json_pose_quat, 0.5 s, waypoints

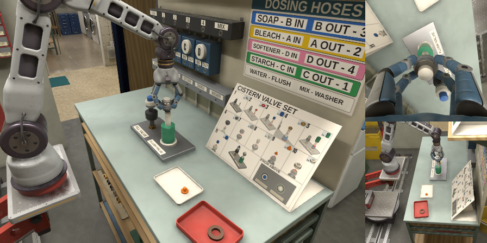R 774 -56 207, -1 -1 -100, -92 39 1, 33, tips 19 -25 146, 18 24 146, -18 24 146, -18 -25 146. Camera 350 -830 621, 47 73 -49, 84 -54 0
{"arm": {"position": [0.774, -0.056, 0.207], "rotation": [0.006, 0.550, -0.835, -0.001], "gripper": 0.033, "thumb": [0.019, -0.025, 0.146], "index": [0.018, 0.024, 0.146], "middle": [-0.018, 0.024, 0.146], "ring": [-0.018, -0.025, 0.146]}}

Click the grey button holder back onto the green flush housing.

{"arm": {"position": [0.777, -0.056, 0.204], "rotation": [0.000, 0.569, -0.822, 0.002], "gripper": 0.019, "thumb": [0.018, -0.013, 0.143], "index": [0.019, 0.007, 0.141], "middle": [-0.017, 0.008, 0.141], "ring": [-0.017, -0.009, 0.141]}}
